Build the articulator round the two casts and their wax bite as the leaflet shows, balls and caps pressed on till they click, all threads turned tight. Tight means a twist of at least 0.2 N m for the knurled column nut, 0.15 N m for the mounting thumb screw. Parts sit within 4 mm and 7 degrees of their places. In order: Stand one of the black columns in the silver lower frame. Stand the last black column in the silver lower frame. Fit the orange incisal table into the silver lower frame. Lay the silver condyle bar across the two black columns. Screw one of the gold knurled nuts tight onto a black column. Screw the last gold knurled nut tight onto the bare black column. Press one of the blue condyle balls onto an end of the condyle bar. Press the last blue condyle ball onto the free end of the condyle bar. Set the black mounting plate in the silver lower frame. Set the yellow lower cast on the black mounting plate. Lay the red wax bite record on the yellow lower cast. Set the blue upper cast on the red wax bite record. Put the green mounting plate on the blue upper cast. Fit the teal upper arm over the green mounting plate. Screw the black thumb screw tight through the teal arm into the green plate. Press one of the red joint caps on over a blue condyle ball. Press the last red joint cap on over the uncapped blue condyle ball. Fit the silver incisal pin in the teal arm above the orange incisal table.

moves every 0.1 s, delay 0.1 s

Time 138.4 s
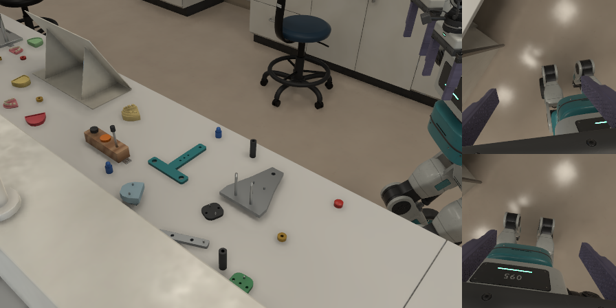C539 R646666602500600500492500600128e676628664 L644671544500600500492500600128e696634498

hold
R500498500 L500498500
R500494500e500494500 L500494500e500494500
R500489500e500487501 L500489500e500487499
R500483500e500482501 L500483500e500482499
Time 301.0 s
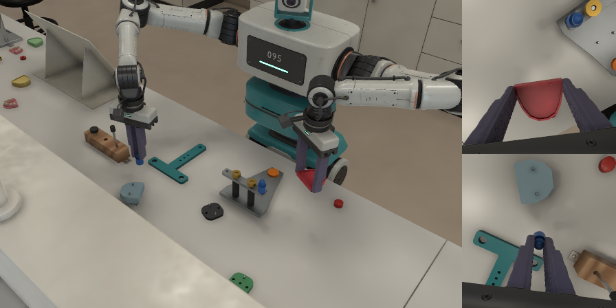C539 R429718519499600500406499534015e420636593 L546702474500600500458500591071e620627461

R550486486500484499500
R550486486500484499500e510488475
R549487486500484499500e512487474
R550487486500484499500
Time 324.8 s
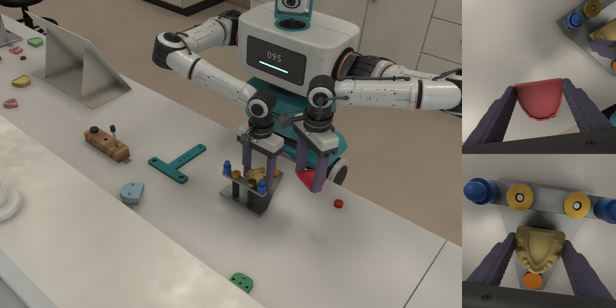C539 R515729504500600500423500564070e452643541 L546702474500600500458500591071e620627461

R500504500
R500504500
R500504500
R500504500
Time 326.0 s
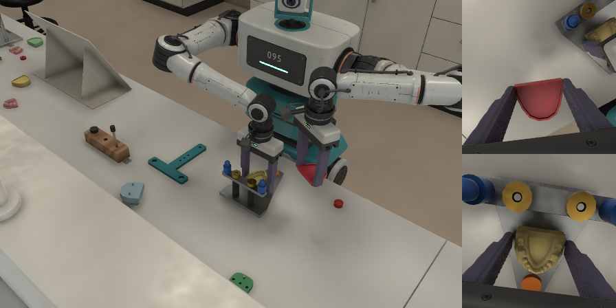C539 R515733504499600500423500563080e453645540 L546697474500600500458500591071e620626462

R500498500
R500484500
R500467500
R499455500
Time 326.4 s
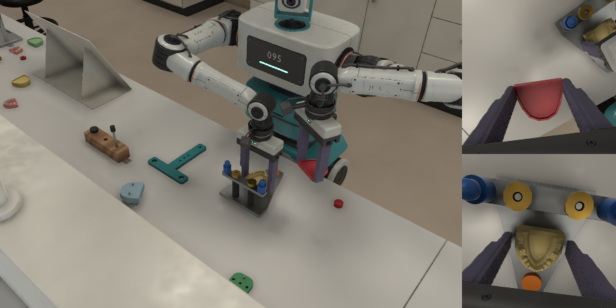C539 R515730504500600500423500563084e452643541 L546693474500600500458500591071e620625463

R497450500500501500500
R487452499501504500500e492475513
R475460497501508500500e486478518
R461478496500512500500
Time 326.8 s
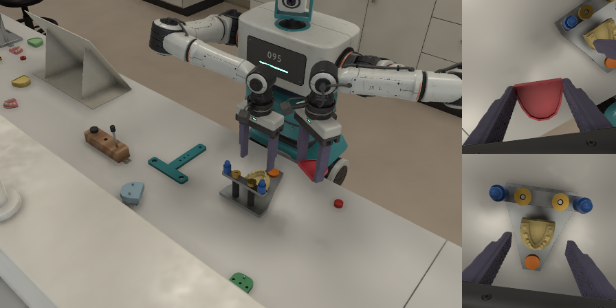C539 R513709504500600500424500565084e450633545 L546693474500600500458500591071e620625463

R452496496500514500507
R448507496500516500500
R447512495500516500500
R448513495500516500500
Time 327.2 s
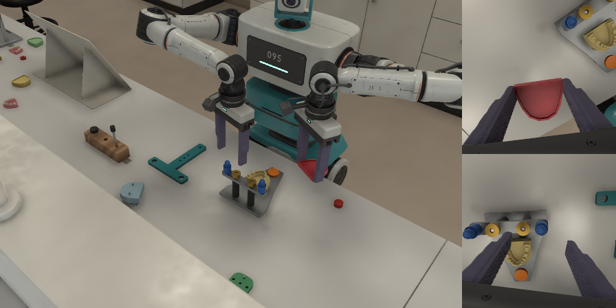C539 R493704502500600500440500580091e439631555 L546693474500600500458500591071e620625463

R448513495500516501500
R448512495500516501500
R448512495500516500500
R448512496500516500500
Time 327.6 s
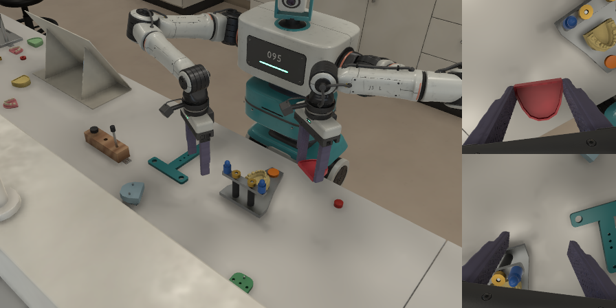C539 R470710500500600500461500592091e431636565 L546693474500600500458500591071e620625463

R448512495500515501500e492505513
R448512495500515501500
R448512495500516501500
R448513495500516501500
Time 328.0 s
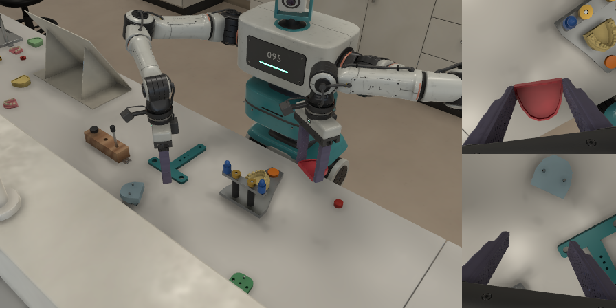C539 R446715498501600500484500599091e427640570 L546693474500600500458500591071e620625463

R451513495500515501500
R466518497500511501500
R482523499499505500500
R493515499499502501500
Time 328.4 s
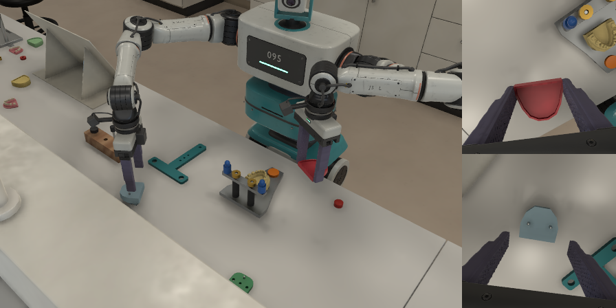C539 R426722497500600500506500600091e426645571 L546693474500600500458500591071e620625463

R498505500
hold
hold
R500510499
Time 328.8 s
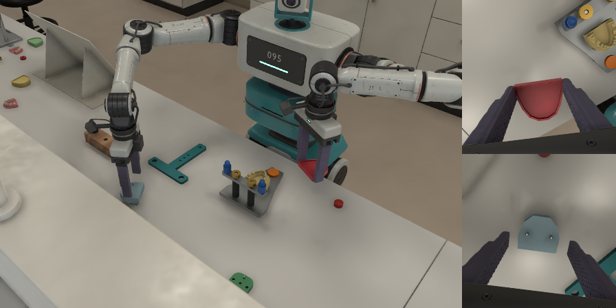C539 R424726496500600500508500600091e426647571 L546693474500600500458500591071e620625463

R501520499500499499500
R501523499
R500519499
R501511500
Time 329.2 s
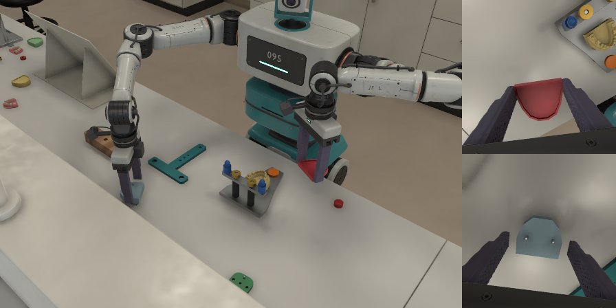C539 R425732496500600500507500600091e426650570 L546693474500600500458500591071e620625463

hold
hold
R500500500500500500460
R500500500500500500460
R500500500500500500460
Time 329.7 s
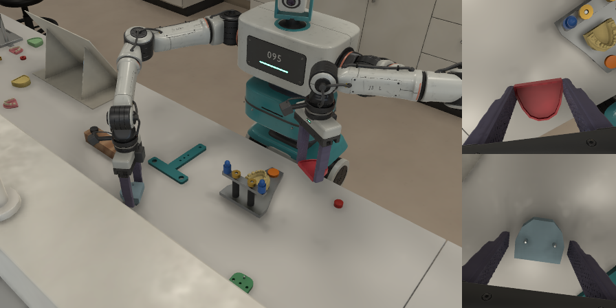C539 R425736496500600500507500600091e426652570 L546693474500600500458500591071e620625463

hold
R500500500500500500460
R500500500500500500460
R500500500500500500490
R500500500500500500490
R500500500500500500490
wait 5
R501486502 L489508510500496500500
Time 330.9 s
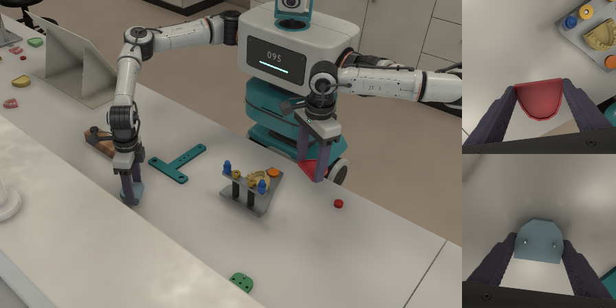C539 R425736496500600500507500600069e426652570 L546693474500600500458500591071e620625463

R505473506 L476516520500491500500e469483494
R514473517 L468521527500488500500e455478494
R523481528 L465524531500486500500e446480495
R524488529e492487523 L464525532500485500500e441484497
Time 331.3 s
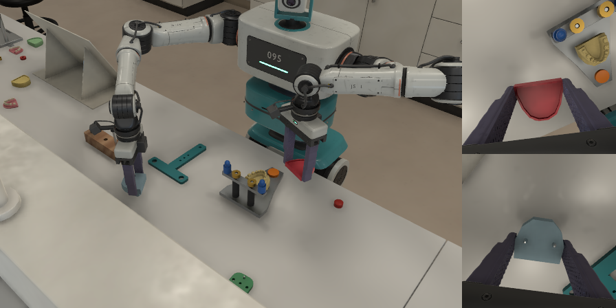C539 R428728500500600499507501600069e424647574 L537699481500600499448501585071e608619461

R519493523 L463525532501485501500e439489501
R510497512 L462526531501486501500
R503499504 L464526529500487501500
L474527522500490501500
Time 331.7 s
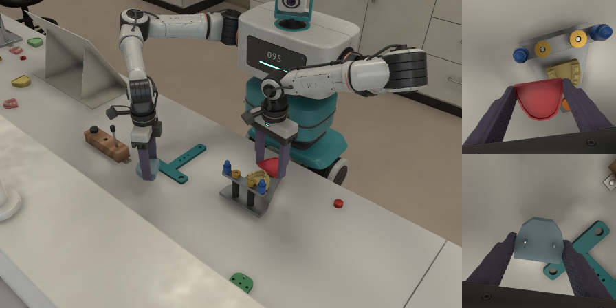C539 R436724509500600499507501600069e421643582 L521711495501600500430501571071e580613461

L486526512501494501500
L495519504
L498510501
L499503500
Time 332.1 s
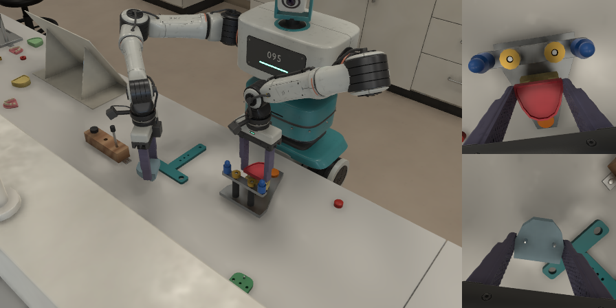C539 R436724509500600500507500600069e421643582 L513721502501600500423501564071e565617462

L500500500
Le500496502
hold
hold
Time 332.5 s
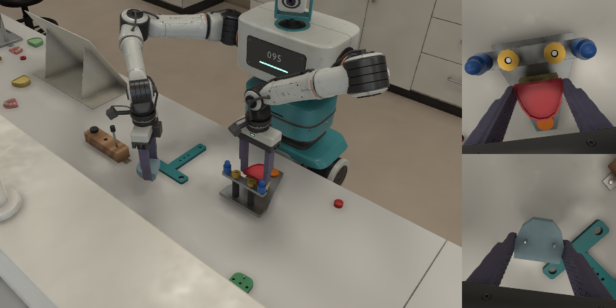C539 R436724509500600500507500600069e421643582 L513722502500600500423500564071e565616462

hold
L501501501
L501503501499500501500
L501504501
L500504500500500500500
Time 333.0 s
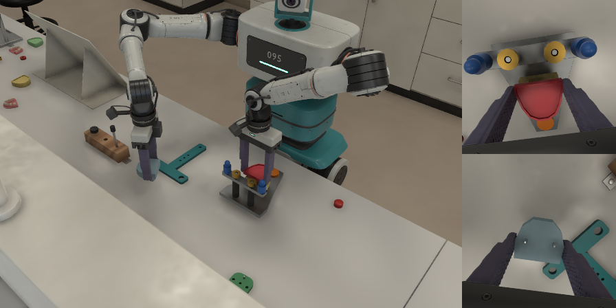C539 R436724509500600500507500600069e421643582 L513723502500600500423500564071e564616463

L500504500
L500504500
hold
L500500500
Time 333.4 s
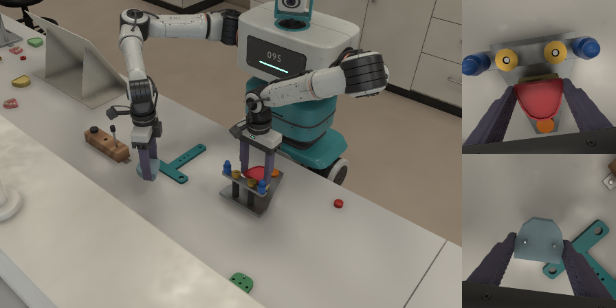C539 R436724509500600500507500600069e421643582 L513724502500600500423500564071e564617463

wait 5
L500500500500500500513
hold
hold
hold
hold
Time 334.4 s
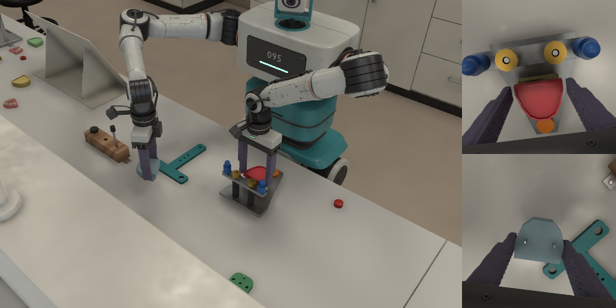C539 R436724509500600500507500600069e421643582 L513724502500600500423500564084e563617463

L501489501
L501473500
R510497507500507500500 L500460500
R523494517500517500500 L499454499
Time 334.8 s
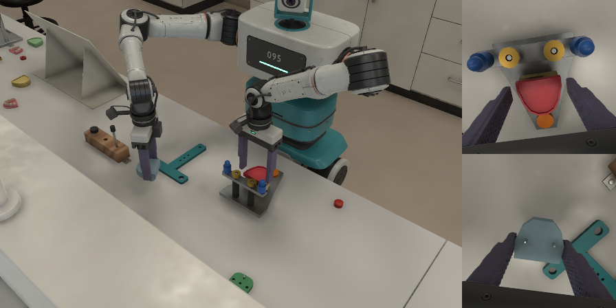C539 R436724509500600500507500600069e421643582 L514721502500600500423500564084e567615463

R534491524500525500500 L499455490e522486504
R541490529500530500500 L497460479500499500500e523491502
R543490530500533499500 L495478466e518502496
R544490529501534499500 L494499457500498499494e511511490
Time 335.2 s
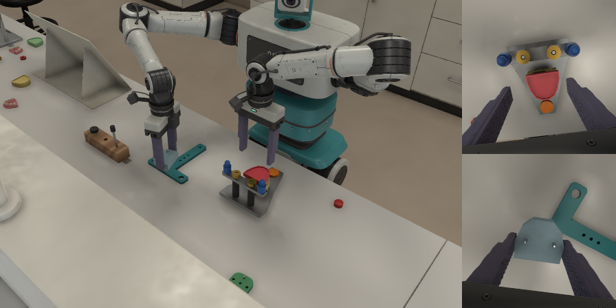C539 R450721519499600499541501591069e421640588 L513699497499600500423500564084e577609464

R547489524501535499500 L493514453e506516489
R550489518501538499500 L494520453500499500500e504518489
R551489508500540499500 L494521453e502518490
R552489497500541499500 L493521453499498500500e499517491
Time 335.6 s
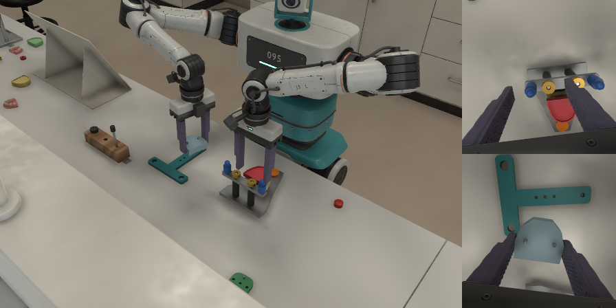C539 R470716530499600499583501556069e422634586 L510703478500600501422500562078e580615460

R550491486500540499500 L493521453e497517492
R548492477500539499500 L493520453499498501500e496516493
R545492469500537499500 L493520454
R541493465500535499500 L493521454499499500500
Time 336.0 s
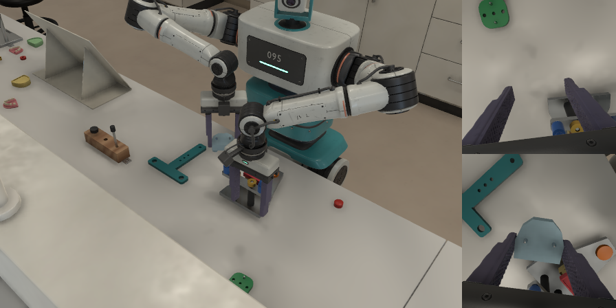C539 R492712525499600499600501499069e433626567 L507712457500600501420500560078e579623456

R539494463499534499500e538490464 L493521454499499500500
R539494463499533499500 L493520454499498501500
R531502471499525499500 L493520454
R519513482499516500500 L492521455499499500500e478520500
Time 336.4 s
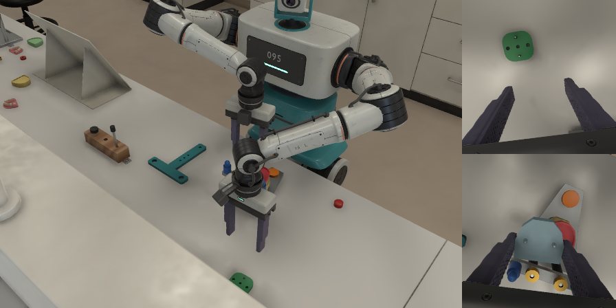C539 R510710509500600500586500448069e450622549 L504721436500600501419500558078e574633453

R507515491499508500500 L493523467499499500500
R502510497 L495524482
R500504500 L497518493
R500501501500500500500 L498507498
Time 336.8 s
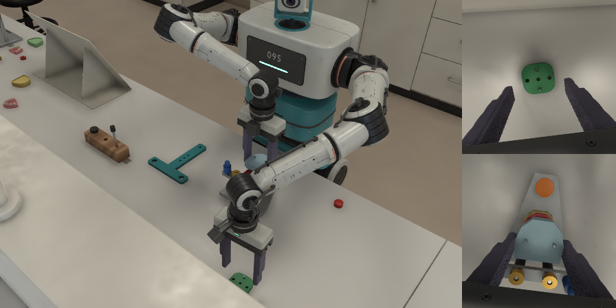C539 R515715504499600499577500436069e456625544 L502731421501600501418500557078e566642453

hold
hold
hold
R499500500
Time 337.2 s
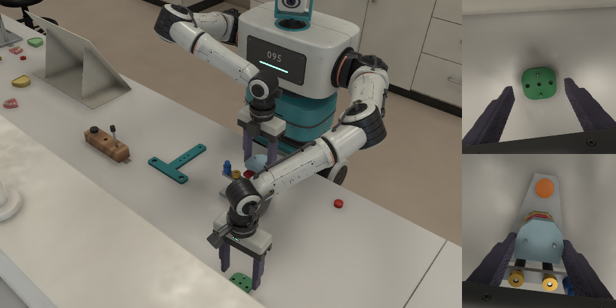C539 R515715504499600499577500436069e456625544 L502733421500600500418500557078e566643453

R498502500501499499500
R499503500
R499503500
R500504500
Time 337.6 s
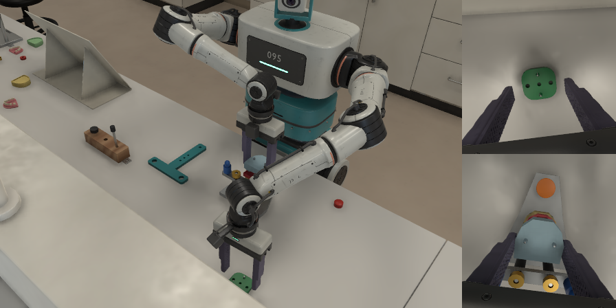C539 R515716504500600500577500437069e455626544 L502733421500600500418500557078e566643453

R500504500
R500503500
hold
hold
hold
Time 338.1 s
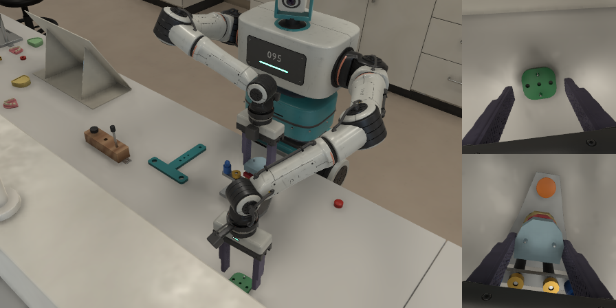C539 R515718504500600500577500437069e456626543 L502733421500600500418500557078e566643453

R500501500500500500514 L500509500
L500516500
L500518500
L500515500
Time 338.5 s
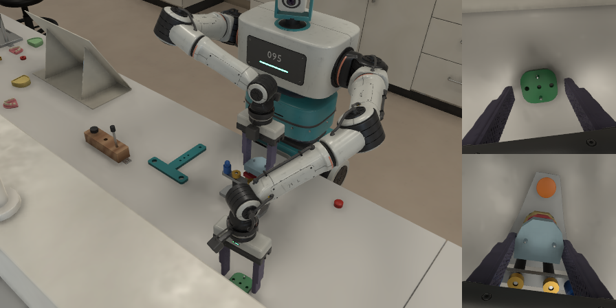C539 R515718504500600500577500437069e456626543 L502738421500600500418500557078e565645453

L500508500
hold
L500500500
L500500500500500500460
L500500500500500500460
L500500500500500500460
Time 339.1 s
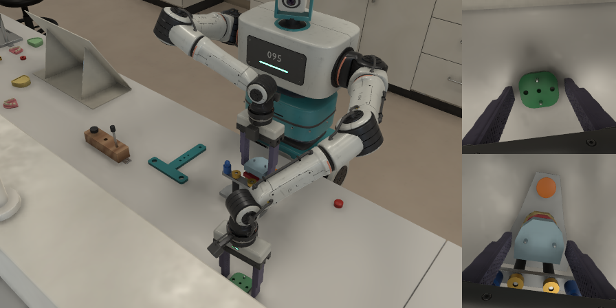C539 R515718504500600500577500437083e456626543 L502741421500600500418500557078e565647453

hold
L500500500500500500460
L500500500500500500490
L500500500500500500490
L500500500500500500490
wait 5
R500484500 L500485502
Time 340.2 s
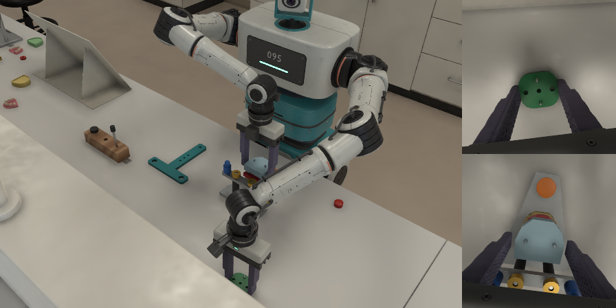C539 R515718504500600500577500437083e456626543 L502741421500600500418500557057e565647453

R498470502 L501469507e507479500
R486470508 L504462519e514472500
R472477515500500500471 L506463532e519470501
R462487520 L506465538501501500500e519472502
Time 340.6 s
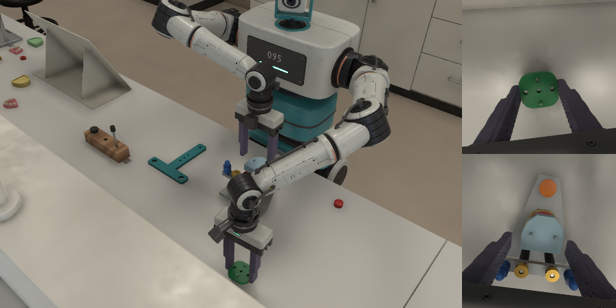C539 R512708505500600500577500437083e453622548 L503730425500600499418500557057e569640453

R458497523 L507467540501502499500e517475504
R456504523 L507467540e515476505
R456508523500501501500 L507467540e514477506
R457512523 L507469542501501500500e512479507
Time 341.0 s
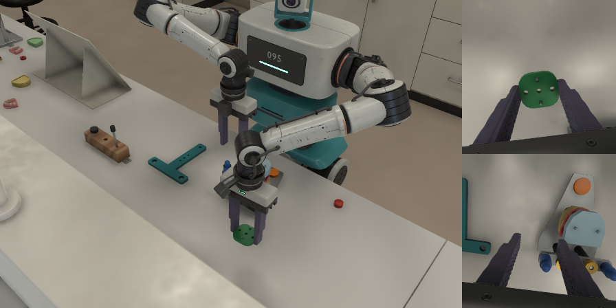C539 R494706515501600499577499437054e438621563 L505715442500600499419500559057e577627454

R458515522 L507473544501502500500e511482507
R459519521 L508478546e507483508
R461523520 L508483548501501499500e504484508
R463526520 L508490550e501486507
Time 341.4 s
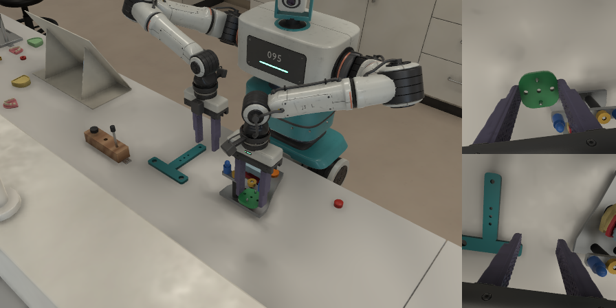C539 R475712525500600499577499436054e427626580 L509703461499600499420500560057e582618458

R463528519500501501500 L509495551501502499500e497487507
R464529519 L509501552e494489507
R467529518 L508505551501501500500e490490507
R477528511 L508506551501501500500e485489509
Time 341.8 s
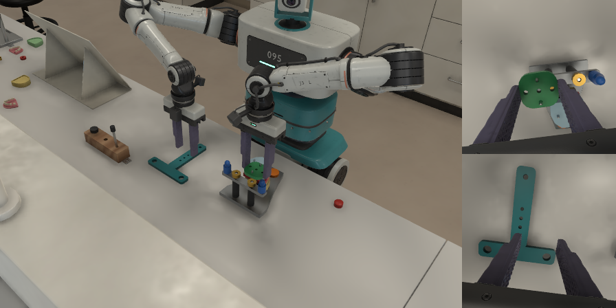C539 R459725534500600499576499435054e421634594 L513700484500600499421501562057e581612461

R489525505 L508508548501502500500e482490510
R496515502 L506515534
R499505500 L503520518
L501517507
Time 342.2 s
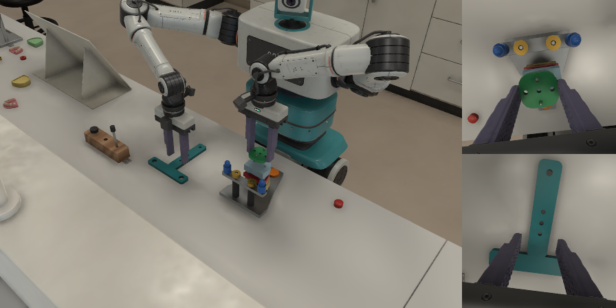C539 R453735537500600499576500436054e419640599 L516704504500600499423501563057e574608465

L500509502
L500503500
L500501500
hold
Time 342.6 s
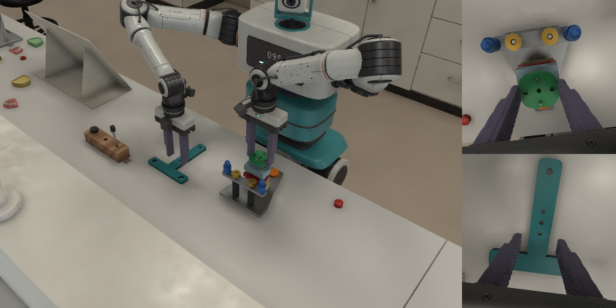C539 R453735537500600499576500435054e419640598 L516709505500600500423500563057e571610465

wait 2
L500502500
L500504499500501500500
L500504499
L500504500
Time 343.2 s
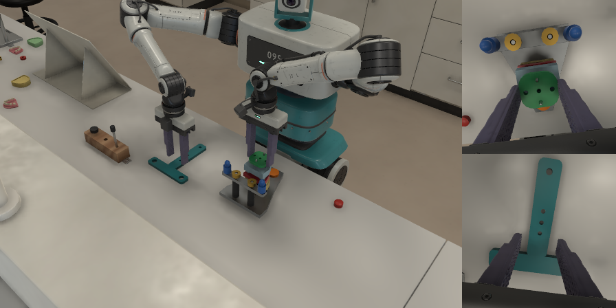C539 R453735537500600499576500435054e419640598 L516710505500600500423500564057e571610465

L500505500
L500505500
L500505500
hold
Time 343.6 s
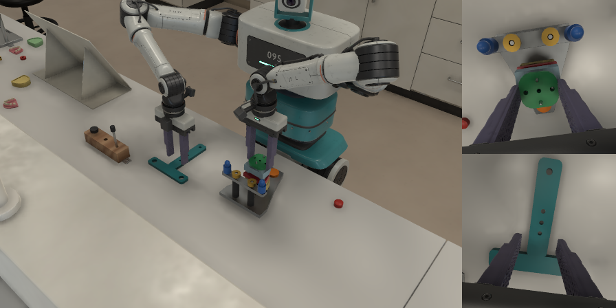C539 R453735537500600499576500435054e419640598 L516712505500600500423500564057e570611464

L500501500
hold
hold
R500506500 L500501500500500500514
R500512500501500500500
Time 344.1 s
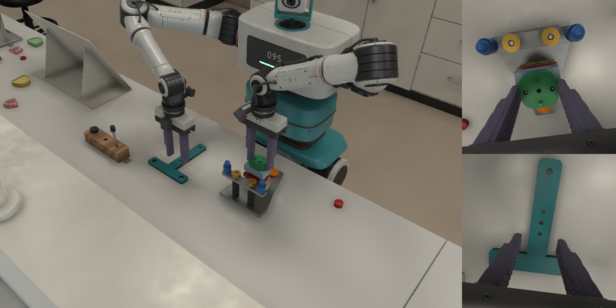C539 R453735537500600499576500435054e419640598 L516713505500600500423500564057e569612464

R500513500
R500510500
R500506501
hold
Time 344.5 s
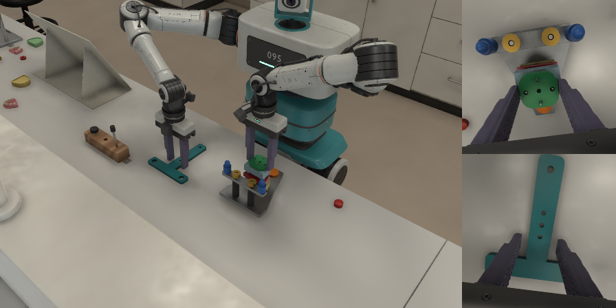C539 R453740537500600500576500435054e419642596 L516713505500600500423500564070e569612464

hold
R500500500500500499460
R500500500500500499460
R500500500500500500460
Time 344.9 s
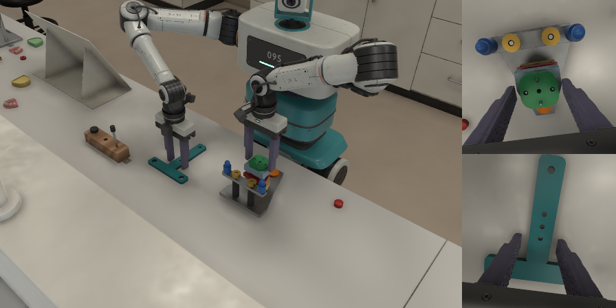C539 R453741537500600500576500435054e419642597 L516713505500600500423500564071e569612464

hold
R500500500500500500460
R500500500500500500467
hold
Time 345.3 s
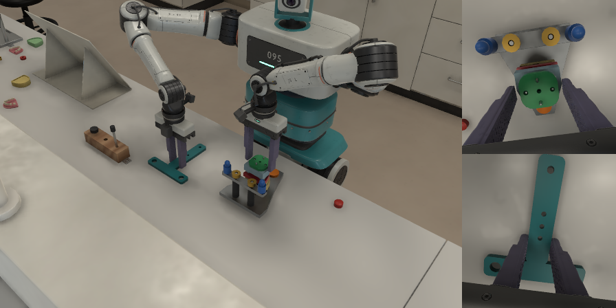C539 R453741537500600500576500435034e419643597 L516713505500600500423500564071e569612464

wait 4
R502484499 L500484499
R507468499e503482503 L503470495
R519461497 L512474480e533494497
R531460495 L521486465
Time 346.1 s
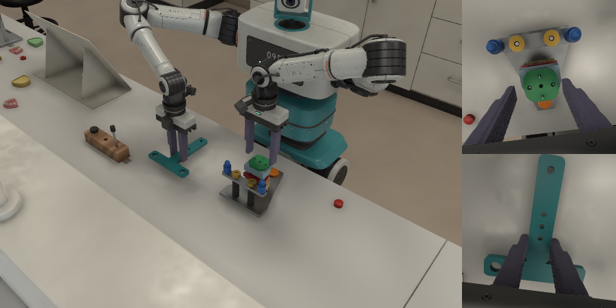C539 R454734537500600500576500435034e419639598 L517707504500600500423500564071e573610464

R537461494 L525495457
R538464494 L525499455
R538465494 L525499455e544516495
R539465493 L525499455e542516499
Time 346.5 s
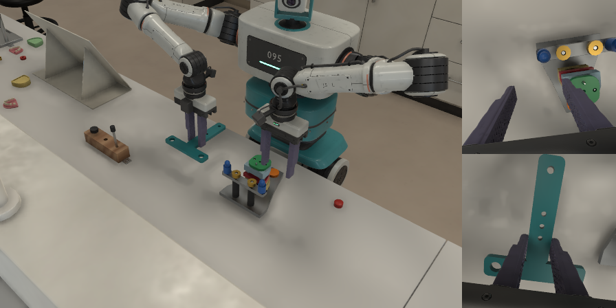C539 R471715534500600500576500435034e423629590 L528703484500600501423499564071e594615460

R540467489 L526500455
R540471483 L526500454e536527499
R539477476 L525500454e531527500
R538484469 L524500455e526520503
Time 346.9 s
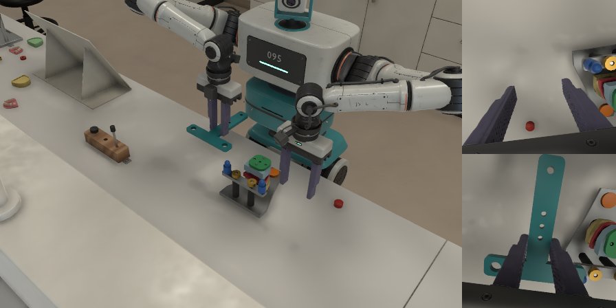C539 R489701528500600500576501435034e431619577 L539703464499600501423499564071e612625459

R536491463499499500500 L521500462e519515503
R533496459 L516500472e513515501
R531500458 L509500484e506510500
R528503459
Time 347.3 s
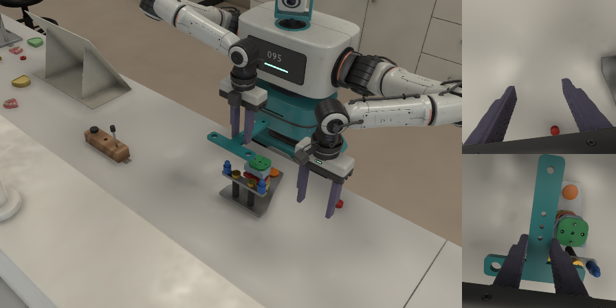C539 R503698514499600500577501436034e445615559 L547703451500600501423499564071e622633460

R519511470
R510518483
R503516492
R500508497
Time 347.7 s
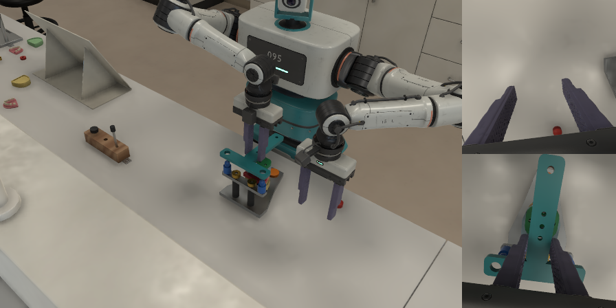C539 R512704500499600500577501436034e455619547 L548703449500600500423500564071e622634460

R499503499
hold
hold
R500499501
hold
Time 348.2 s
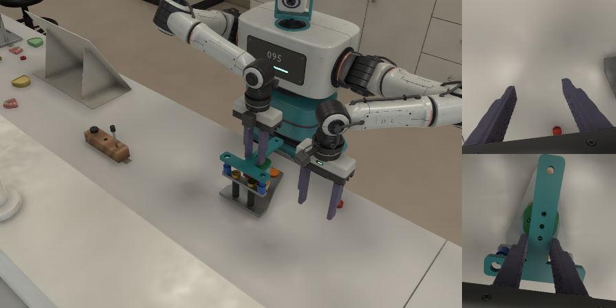C539 R512705500500600500577500436034e455621546 L548703449500600500423500564071e622634460

R500500500
R500502499
R500504499500501499500
R500504500
